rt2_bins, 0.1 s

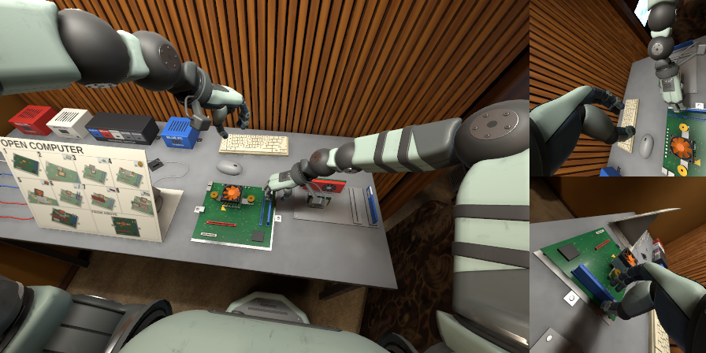R 449 11 88, -1 6 -100, -1 100 6, 27, tips 13 19 105, 20 60 106, 5 60 105, -8 33 55. L 464 121 342, 4 0 -100, -78 63 -4, 32, tips 13 -17 104, 20 -62 105, 5 -62 105, -8 -34 55. Base. Head 7 54. Camera 127 10 650, 58 7 -81, 12 -99 0

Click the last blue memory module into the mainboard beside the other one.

0 130 113 136 128 128 128 147 128 128 128 128 128 128 128 128 128 128 128 128 128 128 128 128 128 128 153 128 128 128 128 128 128 128 128 128 128 128 128 128 128 128 128 128
